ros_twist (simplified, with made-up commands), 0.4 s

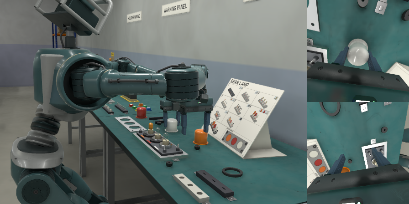R 436 -227 112, 0 0 -100, -100 0 0, 81. L 516 136 34, 0 0 -100, 100 0 0, 55. Base. Camera -113 -1164 419, 37 91 -19, 93 -37 2

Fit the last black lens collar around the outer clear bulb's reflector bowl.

right_twist: {linear: {x: 0.093, y: -0.242, z: -0.018}, angular: {x: 0.01, y: 0.01, z: 0.00}}
right_gripper: {position: 0.081}
left_twist: {linear: {x: 0.000, y: 0.000, z: 0.000}, angular: {x: 0.00, y: 0.00, z: 0.00}}
left_gripper: {position: 0.052}
cmd_vel: {linear: {x: 0.000, y: 0.000}, angular: {z: 0.000}}
